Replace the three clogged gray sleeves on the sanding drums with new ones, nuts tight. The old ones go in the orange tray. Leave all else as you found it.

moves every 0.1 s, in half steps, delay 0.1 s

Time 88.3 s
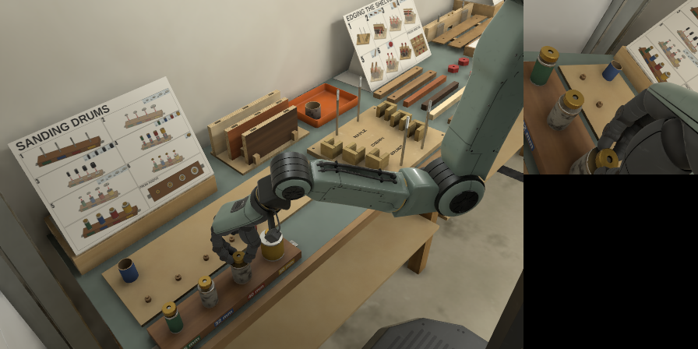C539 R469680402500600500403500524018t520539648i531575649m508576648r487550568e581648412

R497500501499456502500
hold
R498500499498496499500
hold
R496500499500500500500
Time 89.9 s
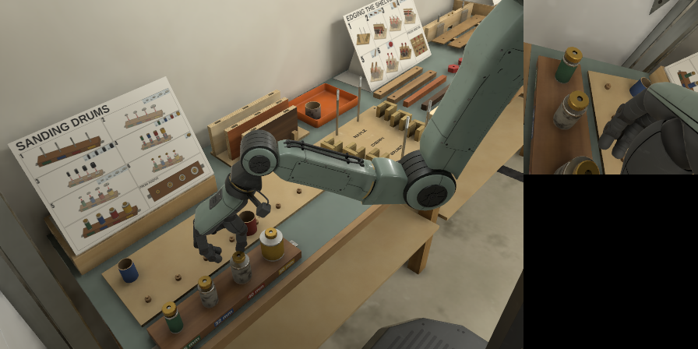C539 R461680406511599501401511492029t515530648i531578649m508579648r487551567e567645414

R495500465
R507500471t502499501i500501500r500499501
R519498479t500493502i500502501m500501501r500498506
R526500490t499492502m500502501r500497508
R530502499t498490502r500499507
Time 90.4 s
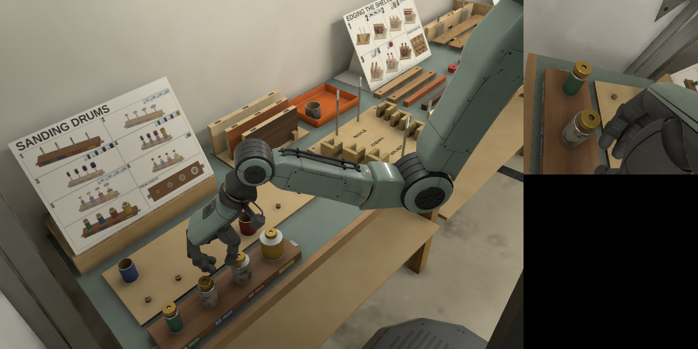C539 R460679399510599501401510492019t521541646i531579649m508578649r487550570e566645412

R530502512501500498500t497487503
R525504527t494485503
R514504536t492484503
R496502539t489489501
R479500531t490498499
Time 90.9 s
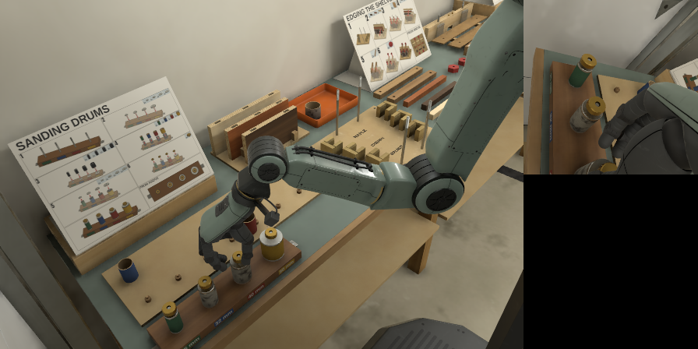C539 R466679401511599501401511493035t525526650i531580650m508580649r487549576e571646413

R469500517t494503499
R468500500t498505499
R475500486t501506500
R483498476t504507500
R493498468t507508500
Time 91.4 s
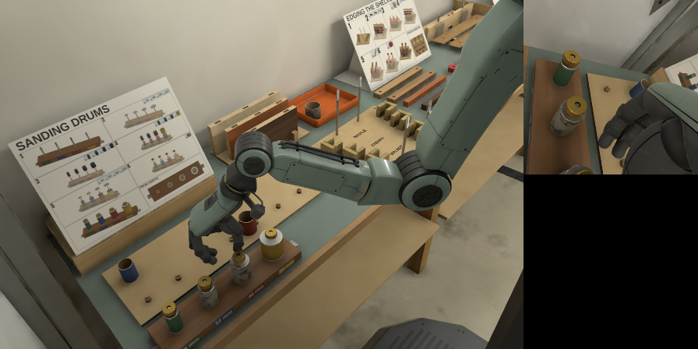C539 R460680405511599501401511493037t512524649i531580650m508580649r487549576e565644414

R507500466t510506500
R521500469t514503501
R533502477t514497502
R537504495t509492502
R533504515t504489502
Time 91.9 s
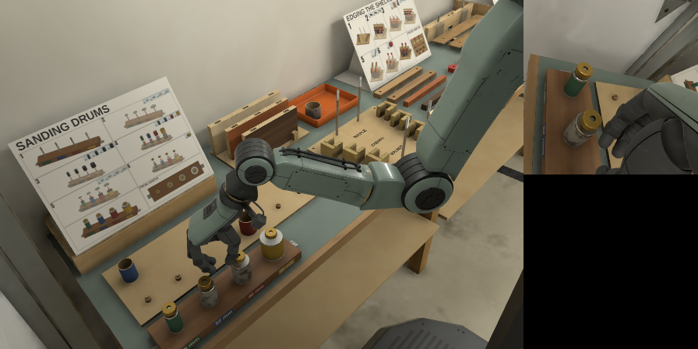C539 R460679399510599501401511492020t519541647i531580650m508580649r487549576e566645412

R522500528t500491501
R509500532t496493501
R494502532t493495501
R481500527t491500500
R470500520t490506499
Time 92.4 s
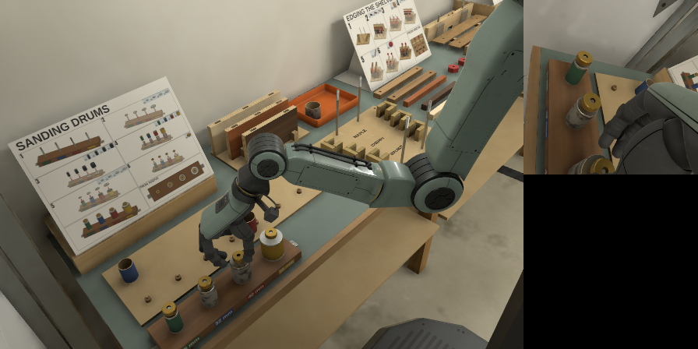C539 R466679403511599501401511493037t528523650i531580650m508580649r487549576e570646413

R467500506t491512498
R468500488t495516498
R477498474t501516498
R490498465t506513498
R507498466t507507499
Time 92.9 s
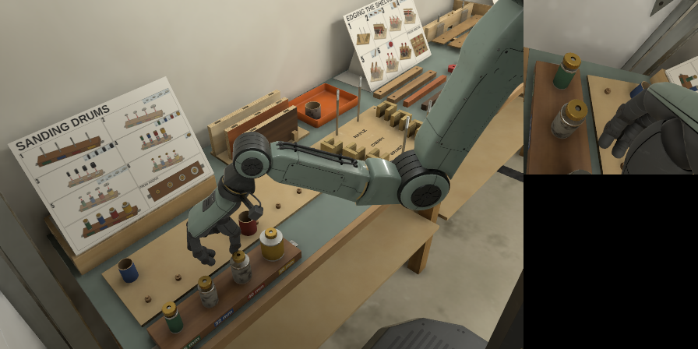C539 R458679404511599501401511492029t512532648i531580650m508580649r487549576e564644413

R519498473t509502500
R530500486t506497501
R533502502t504494502
R529504514t502490503
R523504526t498487504
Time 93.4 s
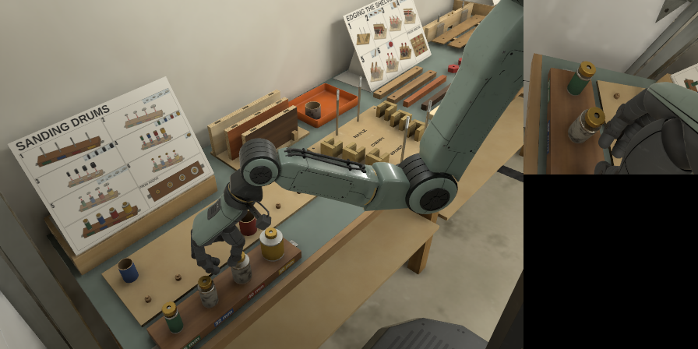C539 R462679398510599501401510492017t522544645i531580650m508580649r487549576e568645412

R512504533t493485503
R497504537t489486503
R483502534t487492501
R470500522t487502499
R465498505t492507498
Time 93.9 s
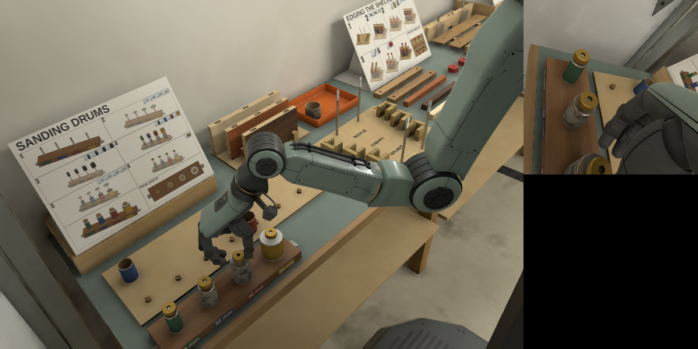C539 R465679405511599501401511493040t522521650i531580650m508580649r487549576e569646414

R468498488t496510498
R479498474t501510499
R494498467t506510499
R507498466t510508500
R520500471t513502501
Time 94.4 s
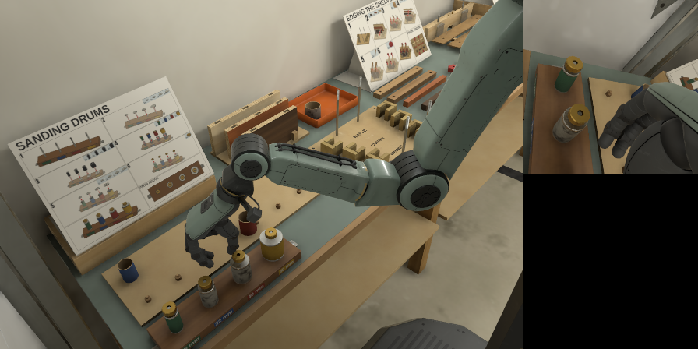C539 R458679402511599501401511492027t508533647i531580650m508580649r487549576e564644413

R529500482t512496502
R535502496t509492502
R533504515t504489503
R527502528t500488503
R519502527t495489502
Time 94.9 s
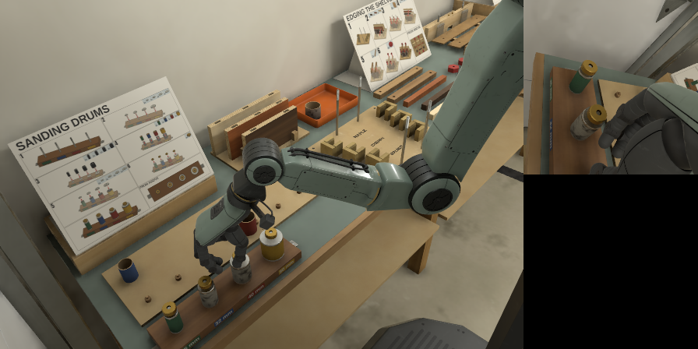C539 R464679398510599501401510492021t526540647i531580650m508580649r487549576e569646412

R507502517t492492501
Rt492497500
Rt494500500
Rt496502499
R496500507t497504499
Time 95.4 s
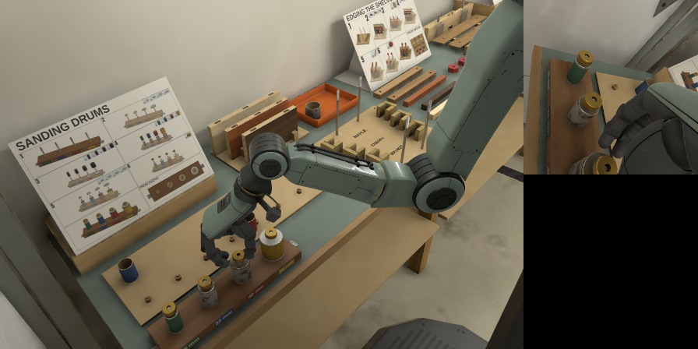C539 R467679402511599501401511493035t520526650i531580650m508580649r487549576e572646413

R486500519t498505499
R476500522t499506499
R468500515t500508499
R466498500t501509499
R471498485t503510499
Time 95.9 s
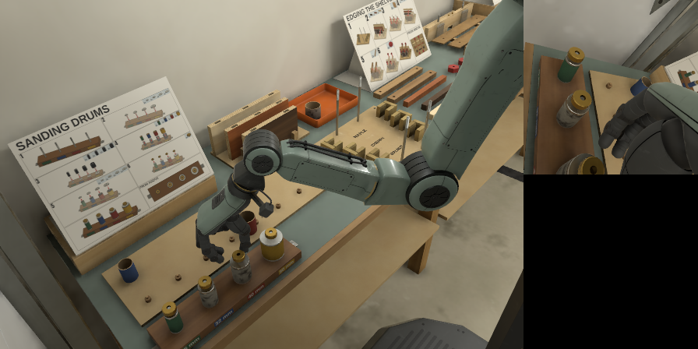C539 R463679406511599501401511493035t515526649i531580650m508580649r487549576e568645414

R479498472t506509499
R492500466t508507499
R507500466t508502500
R521502473t507498501
R530502486t504495501
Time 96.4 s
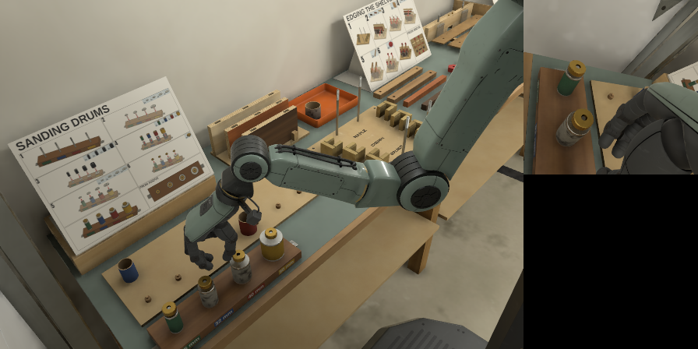C539 R459679400511599501401511492021t519539647i531580650m508580649r487549576e564644412

R534502500t502493501
R529502514t499491502
R521502526t496490502
R521500528500500506500t493490502
R524498518498500518500t490494501
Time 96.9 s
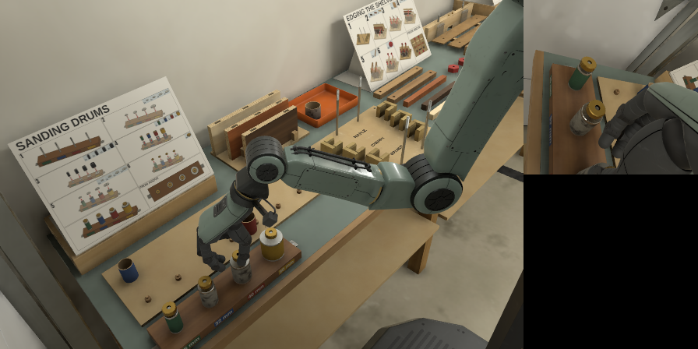C539 R465679399510599501401510493025t527536648i531580650m508580649r487549576e570646413

R522496509498500518500t490498500
R514498502499500510500t496502499r500500501
Rt500503499i499500500r500499502
R498502499t502503500
Rt502502500r500500502
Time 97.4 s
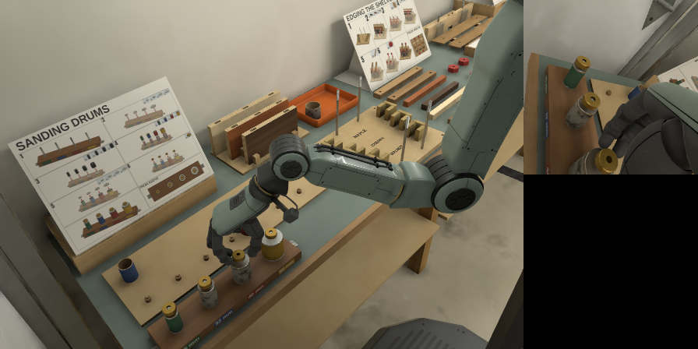C539 R469678403499600500400499493031t518530649i531580650m508580649r487549578e581648414

hold
Rt500502500i500499500m500499501
Rt500505500i500496500m500496500
R500500500500498500500i500496500m500495500
Rt500505500i500495500m500495500
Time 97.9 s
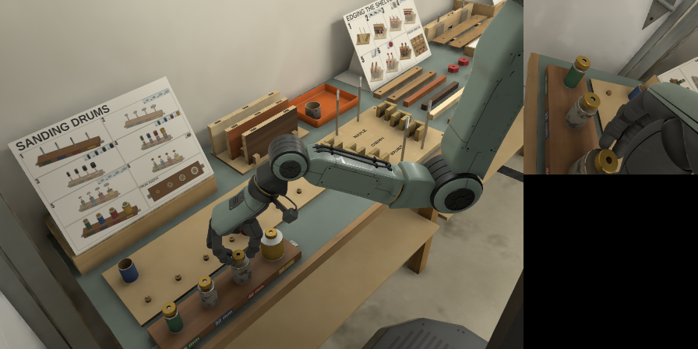C539 R469678403500600500400500493026t519533649i530579650m508579650r487549579e581648414

R500500500t500499500i500495500m500501500
R500500500500498500500t500504499i500499499m500499499
R500500500500496500500t501511497i499497498m500495498r500500498
R500500500500490500500t501514496i499495498m500493498r500500496
R500500500500480500500
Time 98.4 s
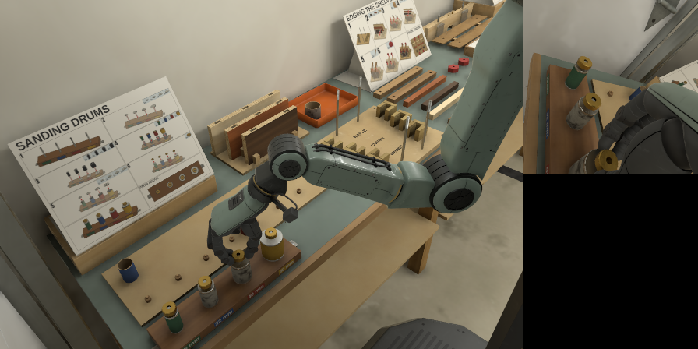C539 R469678403500600500400500490021t520536649i531576650m508576649r487549579e580648414

R500500500500464500500r500500497
R500498500500450500500i499494499r500500497
R500498500500442500500t501513497r500500497
R500500500500438500500t501515496i499493498m499493497r500501497
R500498500501434498500t501517495i499492497m499492496r500501497
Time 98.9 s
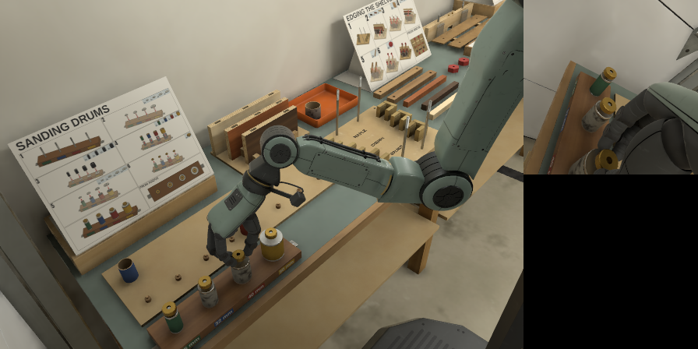C539 R469678403499600500411500454020t520537648i531575650m508575650r487549573e576647416

R500498500501432498500t501518495r500501497
R497498501498430499500m500492497r500501497
R497498501498432499500
R500496500501456498500r500501498
R500494500
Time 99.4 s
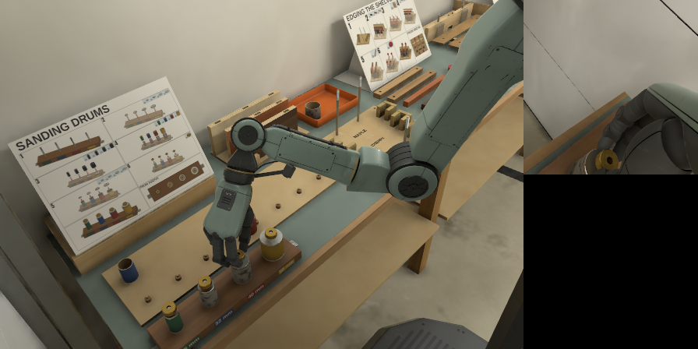C539 R469678403499600500457499410019t519537648i531575649m508575649r487551569e560643420

hold
R500496500t501511497i499495499m500494498r500501500
R500496500
hold
hold
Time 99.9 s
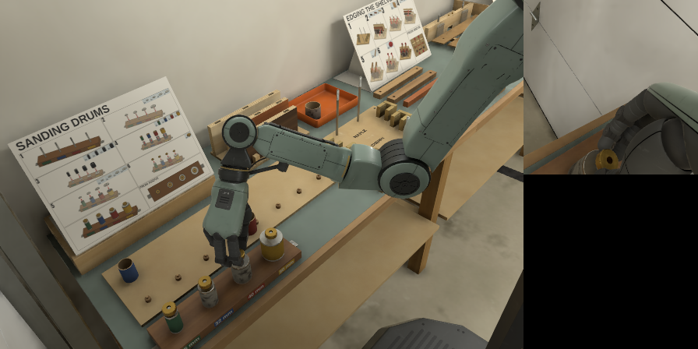C539 R469677403500600500463500407019t519537648i531575650m508575650r487552567e558642420

R497482501
R489468503
R456472507500502500500t502512496i499494498
R421486510500506500500
R400492512500508500500t502513496m500493497
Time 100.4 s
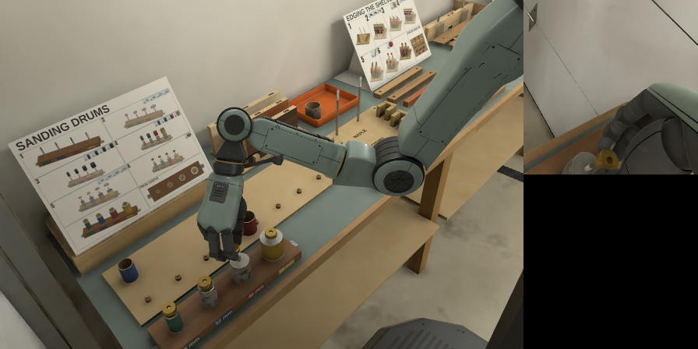C539 R467673403500600500462500407019t519537648i531575650m508575650r487552567e553639421

R396496511500508500500t502515496i499493498m500492497
R402498511499508502500t502517495i499492497
R412502512499506502500m499492497
R429518511501506503500i498492498
R445536508
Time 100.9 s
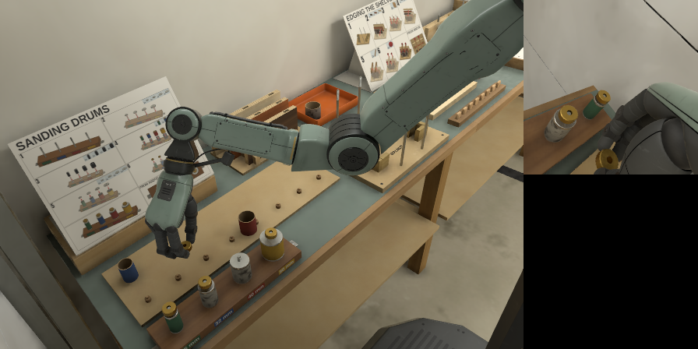C539 R438672406501600500456500410018t520537648i531575649m508575649r487552567e531625424

R468550502
R487554500499502504500
R498556499
R501552503
R500548500
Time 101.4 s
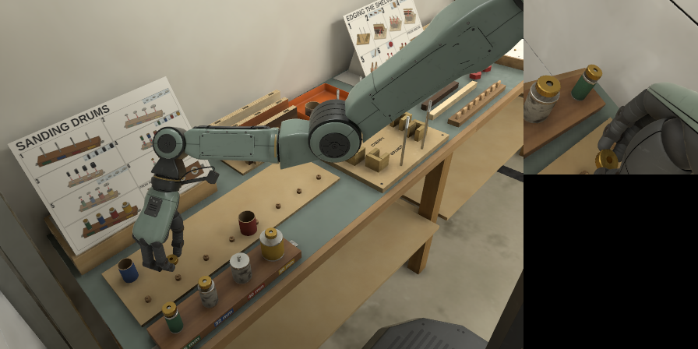C539 R430683407501600500454500411018t520538648i530575650m507575649r487552567e524618425

R500542500
R500526500
hold
hold
hold
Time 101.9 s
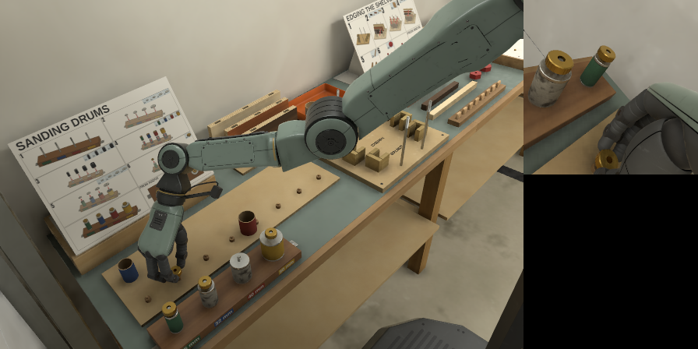C539 R430694407500600500454500411018t520538648i530575650m507575649r487552567e522616425

R502502501
R500506500t500516496i499491497
R500508500
R500508500
R499506502
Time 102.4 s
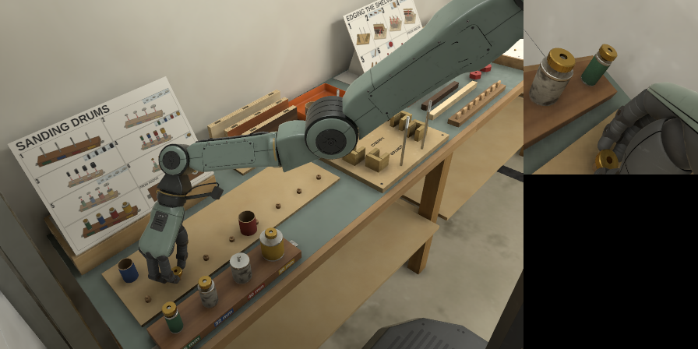C539 R430695407500600500454500411018t519538648i531575650m507575649r487552567e522616425

R499504502
R500502500
hold
hold
Rt501512496i499494498m500494497
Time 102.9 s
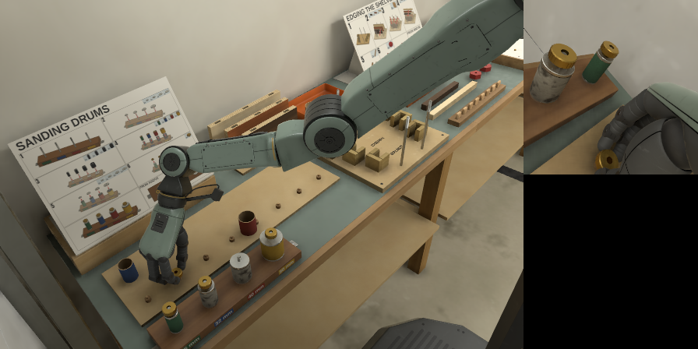C539 R430696408500600500454500411018t519538648i531575649m507575649r487552567e521615425

Rt500504499i500498499m500498499
R500500500500498500500t500499500i500501500m500501500
hold
Ri500501500m500501500
R502498501t500499500i500501500m500501500
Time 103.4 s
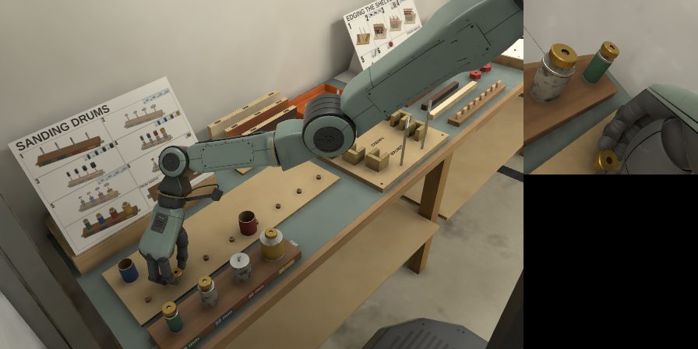C539 R430696408500600500454500411021t519536649i531576649m507576649r487552567e521615425

R502486501t500497500i500503500m500503500
R502468501500502500500t500493500i500507500m500507500r500498503
R502442501t501490500i500510500m500510500r500497507
R504424499t501491500i500509500m501509500r500497508
R516426497r500499507
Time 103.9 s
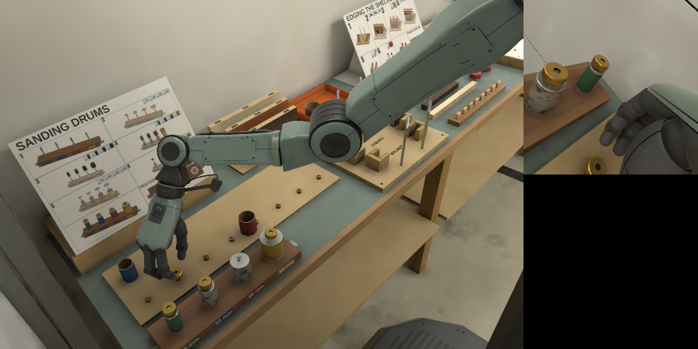C539 R430689408499600500454500411036t519529649i531583650m507584650r487550571e524618425

R533438496498500499500r500500505
R550456495r500500503
R563474493498502499500r500500502
R579490490
R590498489499502497500
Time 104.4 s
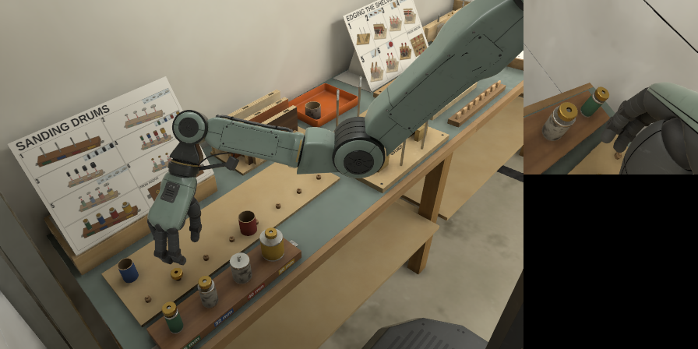C539 R443673406498600499453498412046t520523649i531589650m508589650r487549579e535628424

R596502489499502497500
R599506488499502497500
R583522489499502497500
R561538492
R530544497
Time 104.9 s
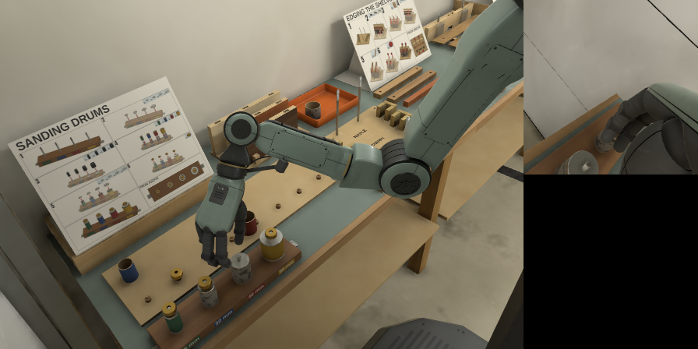C539 R467676403498600498451498413046t520523649i531589650m508589650r487549580e558642420

R509540499501500498500
R500524500
R500508500500500500500
hold
hold
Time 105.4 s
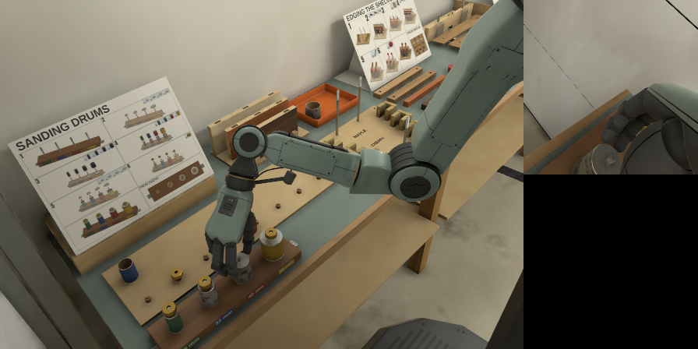C539 R469683403499600498451498413046t520523649i531589650m508589650r487549580e563644420

Rt500503500i500498500m500497500
Rt500505500i500496500m500495500
hold
R500498500500502500500t500504500i500496500m500495500
Rt500499500i500496500m500501500
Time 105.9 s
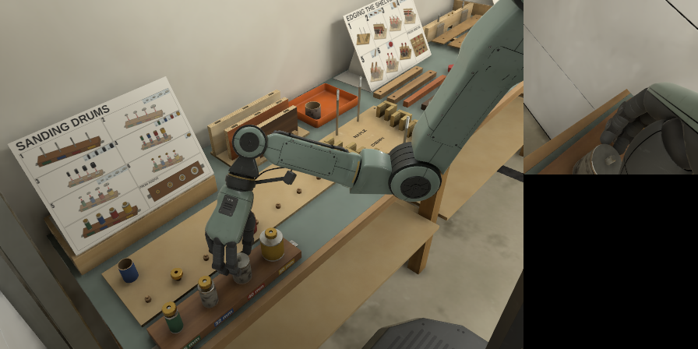C539 R469683403499600498450498413039t520527649i531585650m508585650r487549580e563644420

Rm500501500
Rt500504499i499500500m500498499
Rt500510499i499498500m500494499r500500497
Rr500500496
Rt500507499i500497499m500496499
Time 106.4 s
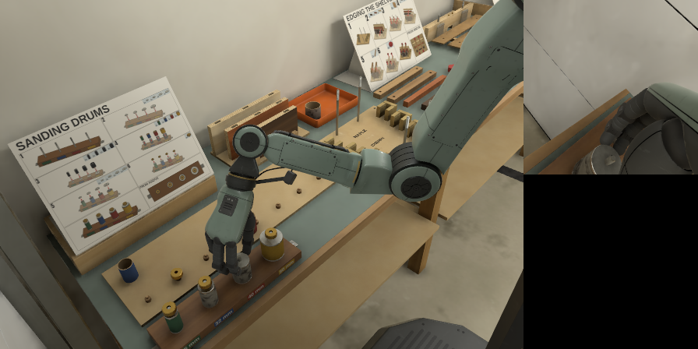C539 R469683403499600498450498413037t520528649i531584650m508584650r487549578e564644420

R500498500t501508499i499496499m500495499r500500497
R500492500500498500500t501510498i499495499m500494498r500500497
R500486500r500500497
R500484500t500512498i500494499m500493498r500501497
Rr500501497
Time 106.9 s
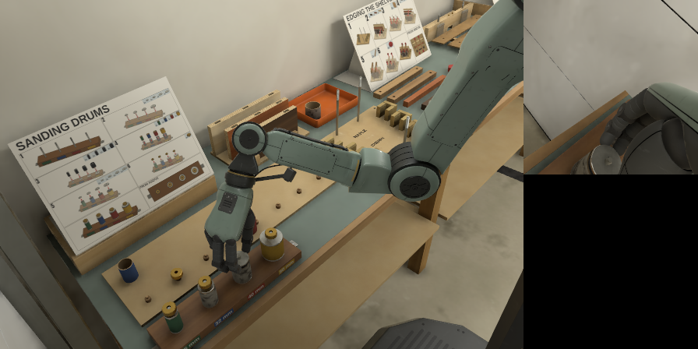C539 R469681403499600498451498413036t520528649i531583650m508584650r487549573e563644420

Rr500501497
Rt501513497r500501497
hold
R500496500m499493498r500501498
R502480501t501513497i499494499m499492498
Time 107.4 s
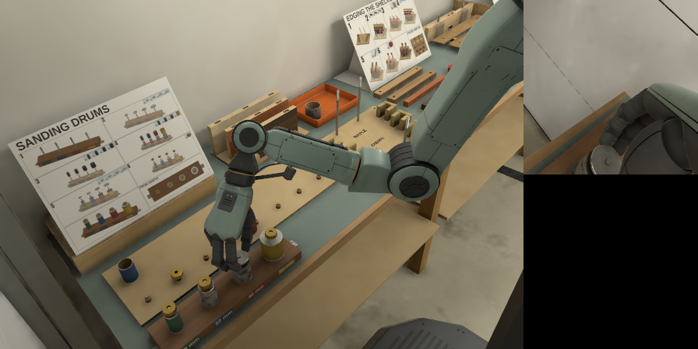C539 R469680403499600498451498413035t519528649i531582650m508584650r487551568e563643420

R497466503t501514497
R472464522
R442468544500498500500
R420480560500496500500t501515497i499493498m500492497
R412498566500496500500
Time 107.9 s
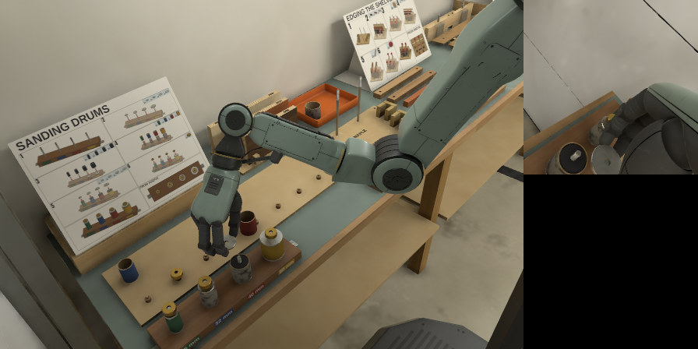C539 R461672409498600498452498413035t519529649i531583650m508583650r487551567e555640422

R425524558500496500500
R444544543
R472554522
R491558508501500503500
R500558500
